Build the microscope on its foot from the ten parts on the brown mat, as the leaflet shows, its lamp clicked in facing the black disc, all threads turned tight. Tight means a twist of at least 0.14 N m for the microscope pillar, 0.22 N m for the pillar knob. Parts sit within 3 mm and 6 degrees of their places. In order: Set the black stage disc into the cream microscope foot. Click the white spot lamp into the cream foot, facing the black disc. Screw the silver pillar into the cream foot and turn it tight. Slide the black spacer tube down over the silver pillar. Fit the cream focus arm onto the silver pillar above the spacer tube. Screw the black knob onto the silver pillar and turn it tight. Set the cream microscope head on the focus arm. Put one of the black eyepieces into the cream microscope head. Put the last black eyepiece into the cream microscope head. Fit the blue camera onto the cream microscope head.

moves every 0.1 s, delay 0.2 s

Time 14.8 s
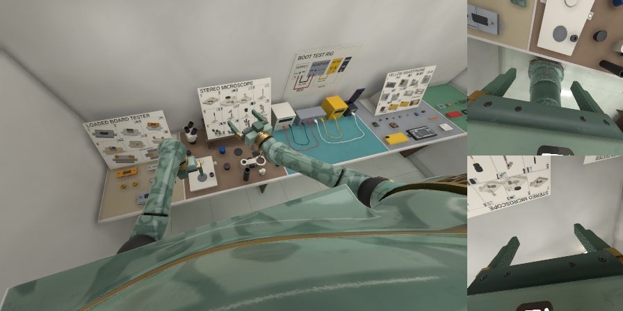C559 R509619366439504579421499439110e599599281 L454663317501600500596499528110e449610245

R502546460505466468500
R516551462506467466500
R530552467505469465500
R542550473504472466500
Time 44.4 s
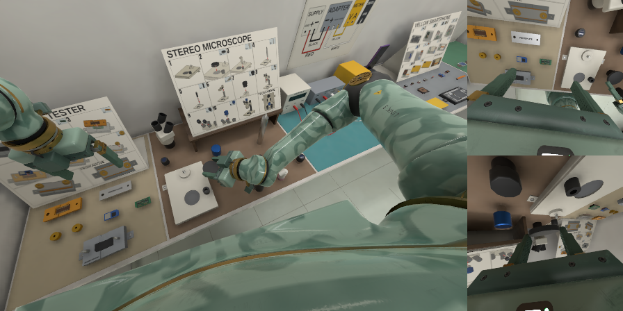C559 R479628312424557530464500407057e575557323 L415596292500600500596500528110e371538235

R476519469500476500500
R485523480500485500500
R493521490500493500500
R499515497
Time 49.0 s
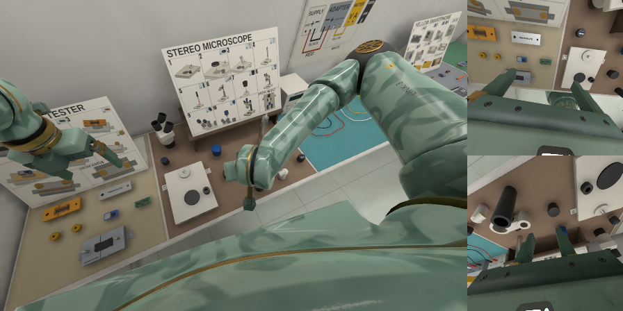C559 R511615307492590542402499482042e569545326 L415595292500600500596500528110e371538234

R541501507488536502500
R539503507489536503500
R538505507489536505500
R537507506490536506500
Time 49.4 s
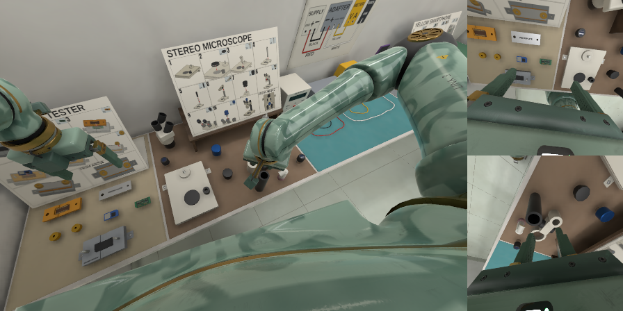C559 R529615310509597524407499536042e586540323 L415595292500600500596500528110e371538234

R536511506491536507500
R534515506493534508500
R530519506495526507500
R523522506497517505500
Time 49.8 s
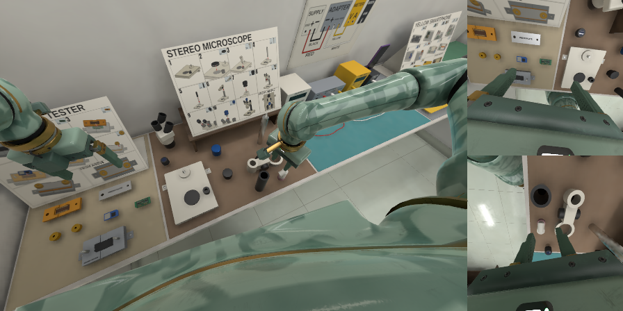C559 R545619313506600505440500580042e608541311 L415595292500600500596500528110e371538234

R512521503499509502500
R504517501
R500509500
hold
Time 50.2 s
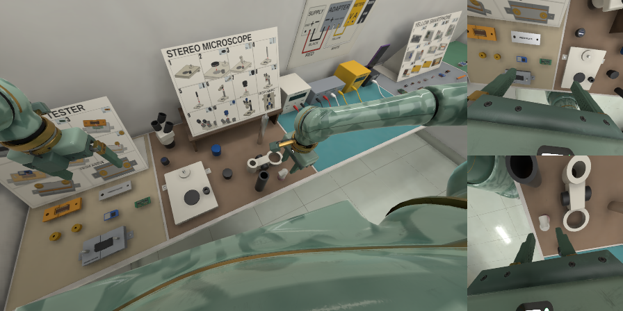C559 R553628315500600500460501592042e619545302 L415595292500600500596500528110e371538234

R500500499
hold
R500501500
R500506499
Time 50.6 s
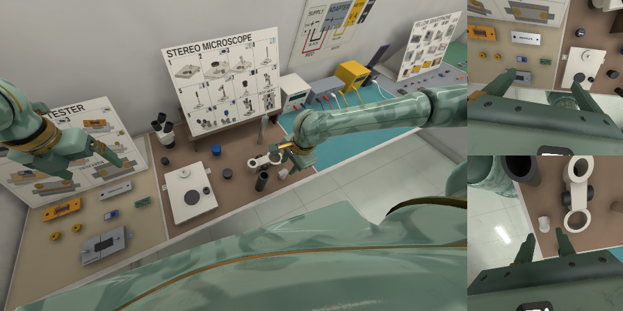C559 R553630315500600500460500592042e618546302 L415595292500600500596500528110e371538234

R500512498
R500516498
R500519499
R500519500
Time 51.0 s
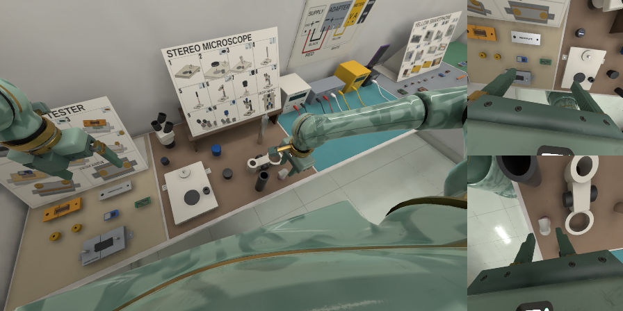C559 R553633315501600500460500591042e618547303 L415595292500600500596500528110e371538234

R500517500
R500513499
R500509499
R500505500
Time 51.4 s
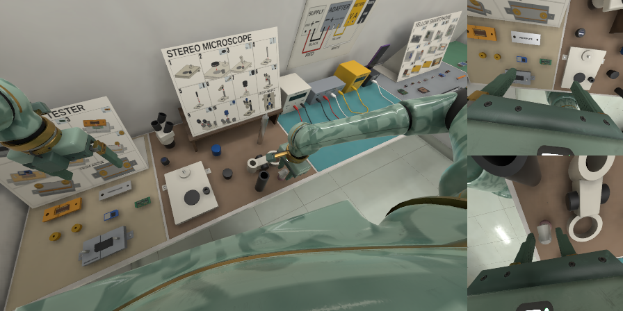C559 R553641315501600500460500592042e615551304 L415595292500600500596500528110e371538234

hold
R500500500
R500500499500500501460
R500500499500500501460
